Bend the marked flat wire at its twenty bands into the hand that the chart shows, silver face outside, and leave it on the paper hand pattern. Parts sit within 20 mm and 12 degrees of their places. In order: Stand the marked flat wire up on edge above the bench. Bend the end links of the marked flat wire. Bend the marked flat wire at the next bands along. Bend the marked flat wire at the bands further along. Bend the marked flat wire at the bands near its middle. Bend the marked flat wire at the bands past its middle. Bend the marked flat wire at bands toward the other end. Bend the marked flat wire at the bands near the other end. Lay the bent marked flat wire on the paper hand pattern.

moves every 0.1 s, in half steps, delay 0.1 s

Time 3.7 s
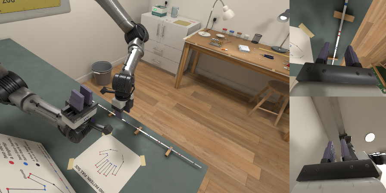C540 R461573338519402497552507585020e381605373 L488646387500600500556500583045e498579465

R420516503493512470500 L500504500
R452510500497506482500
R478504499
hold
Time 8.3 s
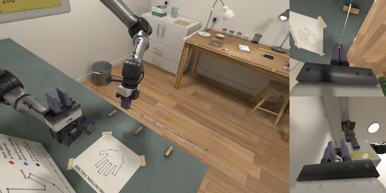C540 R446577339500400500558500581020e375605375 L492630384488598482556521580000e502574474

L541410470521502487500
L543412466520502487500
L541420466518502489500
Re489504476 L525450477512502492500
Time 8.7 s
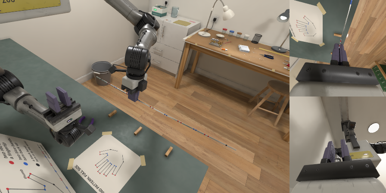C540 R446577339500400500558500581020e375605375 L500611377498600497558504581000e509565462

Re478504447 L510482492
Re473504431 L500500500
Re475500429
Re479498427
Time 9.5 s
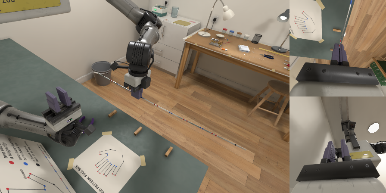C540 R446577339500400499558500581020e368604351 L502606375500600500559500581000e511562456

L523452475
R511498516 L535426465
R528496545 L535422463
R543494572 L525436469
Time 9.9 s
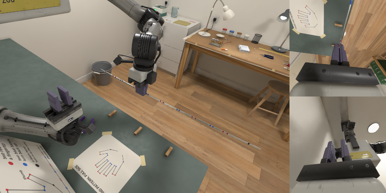C540 R448576341500400500558500581020e368603344 L507596370500600500559500581000e513558452

R549494584 L519450475
R554492588e552502542 L513458481
R554492588 L511462484
R554492588 L509462484
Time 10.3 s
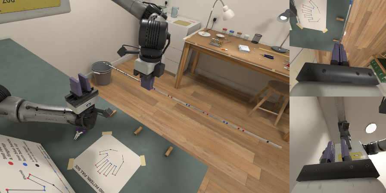C540 R458575359500400499558500581020e377604353 L511585365500600500559500581000e515552446

R552492590 L505464484
R552492590 L503460484e509468484
R554490588e562484542 L503454484e513454483
R547492574e555482528 L503452486e513452485
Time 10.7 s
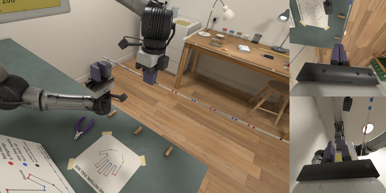C540 R469573377500400499558499581020e388603364 L512577362500600500559500581000e516547442

R530494547e537486513 L499458486e510460488
R511498522e518494501 L496472490e508470492
R502500506 Le504484498
L500498500
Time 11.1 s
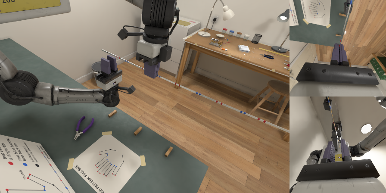C540 R474572386500400499558500581020e397600368 L512570359500600500559500581000e519539439

hold
hold
R479488513
R461474526
R467464521500498500500
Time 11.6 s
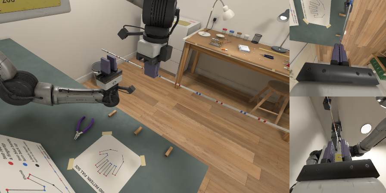C540 R473571387500400500558500581020e395600368 L512570359500600500559500581000e519538439

R488462508
R500472500
R500490498
hold
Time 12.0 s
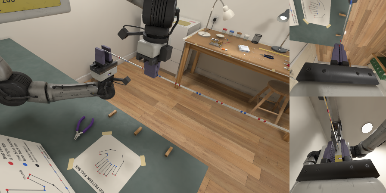C540 R469564390500400500558500582020e391602369 L512570359500600500559500581000e519538439

R500502500500500500480
R502500500
hold
hold
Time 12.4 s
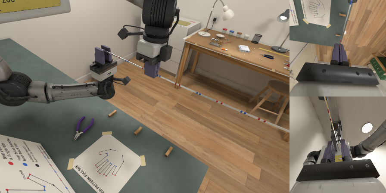C540 R469564390500400500558500582017e391602369 L512570359500600500559500581000e519538439

hold
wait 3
L500500500500500500510
L500500500500500500509
hold
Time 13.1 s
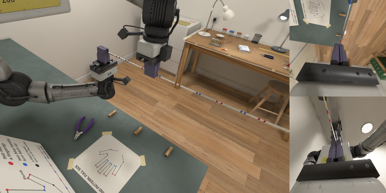C540 R469564390500400500558500582000e391602369 L512570359500600500559500581000e519538439

hold
hold
hold
L500490500e504488500
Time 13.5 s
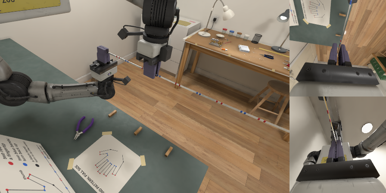C540 R469564390500400500558500582000e391602369 L512570359500600500559500581009e519538439

L500474500e510466504
R502500498 L494466504e510464504
R506500496 L486470511e506480508
R510500494 L465482523500500502509e509482518
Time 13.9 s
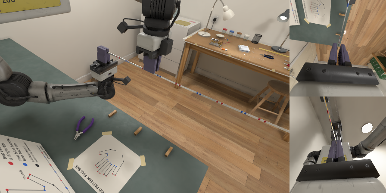C540 R469564389500400500558500582000e391602369 L511565360501600500559500581009e520533440

R520500487500502500500 L442490542e513476533
R525500483 L426498557e512488540
R527498483 L418500559
R523500485 L426506553
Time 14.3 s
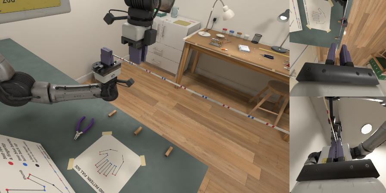C540 R474564387500400500558500581000e394601368 L499563369500600500559500581018e522529445

R518500487 L444510542
R512500492 L465512527
L482508511
hold
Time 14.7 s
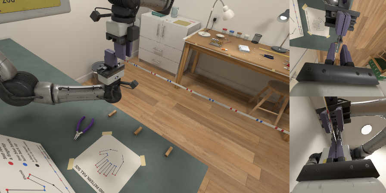C540 R477564385500400500558500581000e398600367 L488565377500600500559500581018e522532450

hold
hold
R500500500 L500518500
L500534500500500500482
R500500500498502500500 L500528500
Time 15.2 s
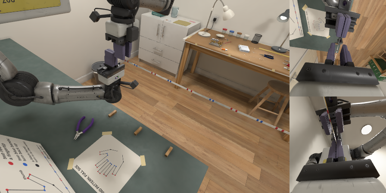C540 R477564385500400500558500581000e398600367 L488566376500600500559500581018e522533450

L500510500
hold
hold
R500500500
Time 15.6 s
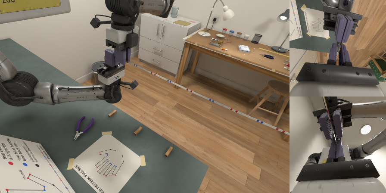C540 R477564384500400500559501581000e398600367 L488569376500600500559500581006e522535450

hold
R502500500500512500500 L500500500
R502500500500524500500
R502500502500534500500e506498500
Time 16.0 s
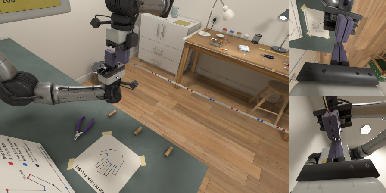C540 R477564385500400501561501579000e398600367 L488569376500600500559500581000e522535450

R504500504502540498500e508496494
R506500502500542498500e512496490
R506500504500540500500e508496494
R504500502500534500500e508496492
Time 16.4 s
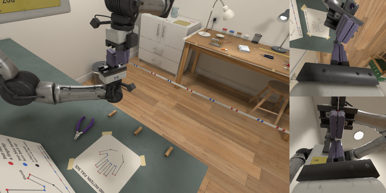C540 R478564386500400500580500560000e399599367 L488570376500600500559500581000e522535450

R504500502500528500500e508496490
R504500500500516500500
R502500500500506500510
R500500500500502500507
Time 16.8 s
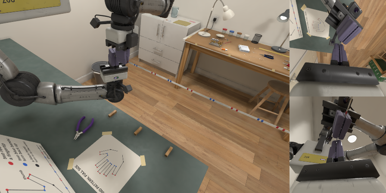C540 R479564386500400501590500544000e401598365 L488569376500600500559500581000e522535450

R500500500
hold
hold
hold
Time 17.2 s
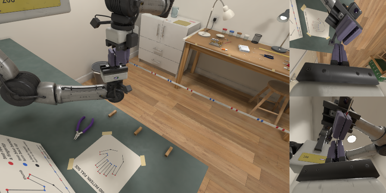C540 R479564386500400501590500543004e401598366 L488570377500600500559500581000e522535450

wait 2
R500516500
R500532500
R504534498500496500500e514494495 L496500502
R508524494500490500514e519490485 L490500508
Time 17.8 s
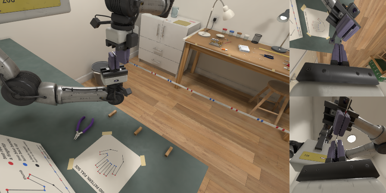C540 R479569386500400501590500544004e401598366 L488570377500600500559500581000e522535450

R517512485500480500500e525488481 L481500517
R523504479500470500500 L473500523
R527500477500464500500 L469500527
R527498477500464500500 L469500527
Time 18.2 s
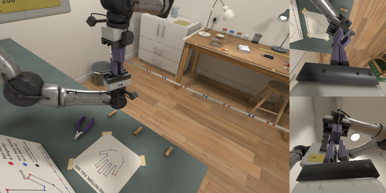C540 R483571383500400501581500558016e406596363 L484569380500600500559500581000e522536451

R527498477500464500500 L467500527
R525498477500466500500 L467500527
R521492481502472500500 L475500521
R516488487500480500500 L483500515
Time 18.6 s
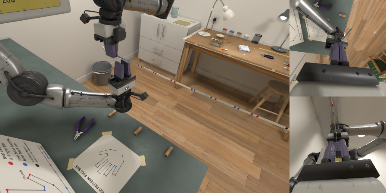C540 R488571378500400501564500577018e412592360 L477569386500600500559500581000e522537453

R510490494500490500500 L490500508
hold
R500500500
hold
hold
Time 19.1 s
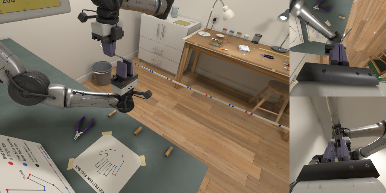C540 R490569377500400500559500581018e415590359 L475570387500600500559500581000e522537453

hold
R500482500500498502500
R500466500500498502482
R498472498
hold
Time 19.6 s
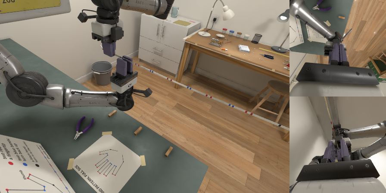C540 R490566377500400500558500581018e413591357 L475569387500600500559500581000e522537453

R500500500
hold
hold
L498500498
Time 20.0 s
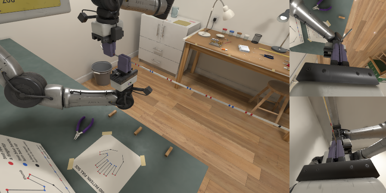C540 R490564377500400500558500581001e413591357 L475570387500600500559500581000e522537453

L494500490500506500500
L489500480500514500500
L491500472500520500500
L499500472498522500500
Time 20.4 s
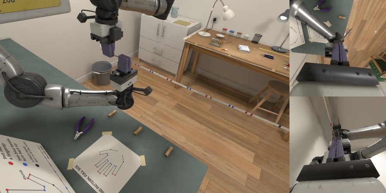C540 R490564376500400500558500581000e413591357 L474570386500600500562500579000e521537451

L505500474498522500500
L511500476498522500500
L513500477500520500500
L513500485500516500500
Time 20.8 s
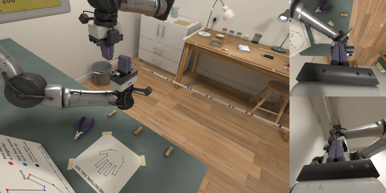C540 R490564376500400500558500581000e413591357 L475570381500600500573500569000e521537447

L508500496
L502500504498504498510
L500500504498502498508
hold
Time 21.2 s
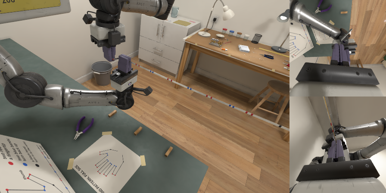C540 R490564376501400500558500581000e413591357 L477570379500600500577500563000e521536447

L500500500500500500500
L498500502
L492500510
L489500516
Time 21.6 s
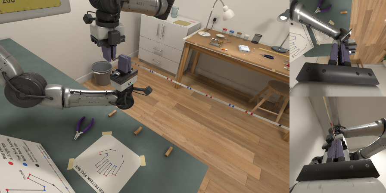C540 R490564377500400500558500581000e413591357 L477570380500600500578500563007e521536447

L491500514
hold
hold
L500500500500500500493
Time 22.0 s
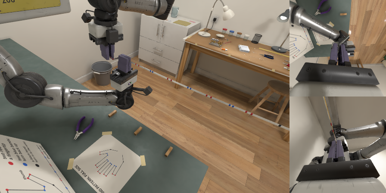C540 R490564377500400500558500581000e413591357 L475569382500600500578500563007e521537448

hold
hold
hold
hold
hold
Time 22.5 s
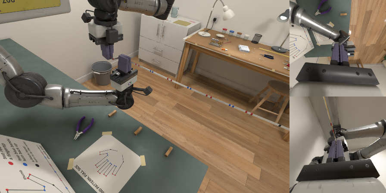C540 R490564377500400500558500581000e413591357 L475569382500600500578500563001e521537448

R500500500500500500510
R500500500500500500508
hold
hold
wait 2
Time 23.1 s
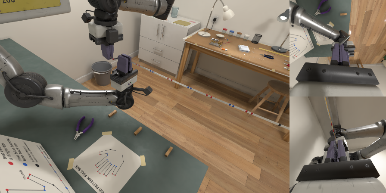C540 R490564377501400500558500581007e413591357 L475569382500600500578500563000e521537448

R502500498
R510500492
R518498487
R514498489
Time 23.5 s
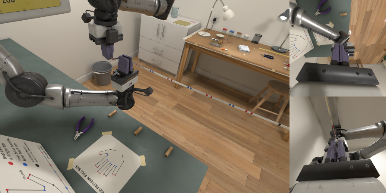C540 R491564376500400500558501581007e414591357 L475570382500600500578500563000e521537448

hold
hold
R500500502500500500493
hold
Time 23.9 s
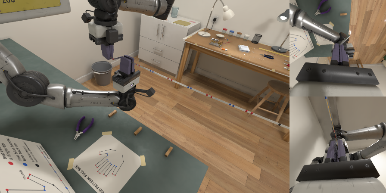C540 R492564375500400500558500581007e415590357 L475569382500600500578500563000e521537448

hold
hold
hold
hold
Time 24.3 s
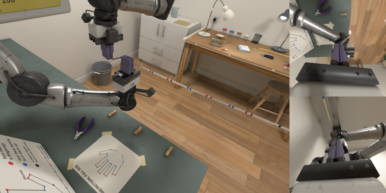C540 R492564375500400500558500581001e415590357 L475569382500600500578500563000e521537448

L500500498
L500500488500504500500
L499500476500510500500
L505500472500514500500
R502500502 L511500474500518500500
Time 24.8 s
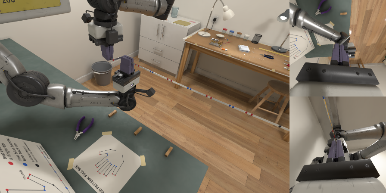C540 R492564375500400500558500581000e415590357 L475570380500600500579500561000e521536446

L517500477500518500500
L519500479498518500500
L523498481498518500500
L525498485498518500500e504484502
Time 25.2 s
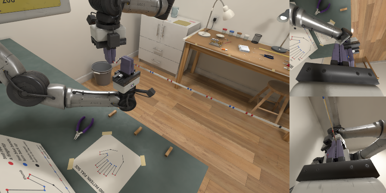C540 R492564374500400500558500581000e415589357 L478570376500600500586500551000e521535444

L524498489498516500500
L520500493498512500500
L510500498
L500500502500502500510
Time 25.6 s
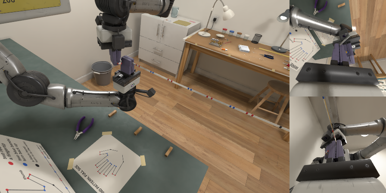C540 R493564374500400500558500581000e415589357 L483570374500600500591500542000e521533445

L498498504500502500507
L498500502
hold
hold
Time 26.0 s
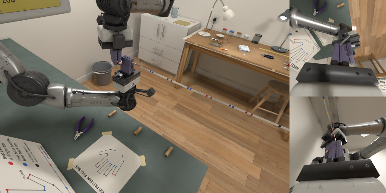C540 R493564375500400500558500581000e415590357 L483570375500600500591500541000e522533446

hold
hold
hold
L500482500
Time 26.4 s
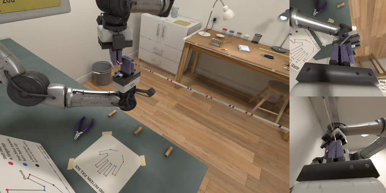C540 R493564375500400500558500581000e415589357 L483570375500600500591500541004e521533446

L500466500
R494500506 L504464498498496498500
R484502513 L508474496498488500513
R467502523e472516495 L516486497500478500500
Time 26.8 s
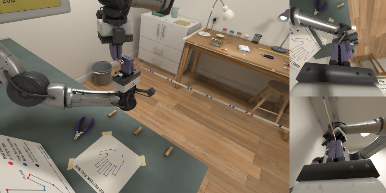C540 R492564375500400500558501581000e415590357 L483565375500600500591500542004e522531446

R453500532e460522496 L526494497500468500500
R447500536e454526500 L528500499500464500500
R446502540e454526506 L528502499500462500500
R446502540e454524506 L530500499500462500500
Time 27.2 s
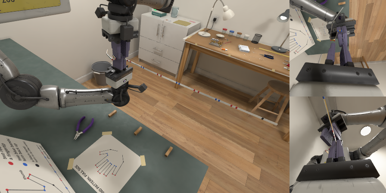C540 R484564381500400500558500581000e407594357 L488563374500600500580500559018e522530447

R449500538e458522508 L530500497500464500500
R459500530e466516505 L522508497500470500500
R469500521 L516512497500478500500
R482500511 L508510500500488500500
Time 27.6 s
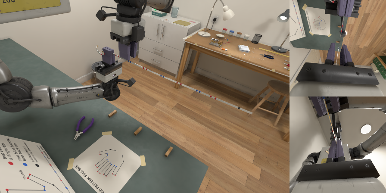C540 R473564389501400500558500581000e398599358 L493563374500600500563500578018e523530449

hold
hold
hold
L502518498
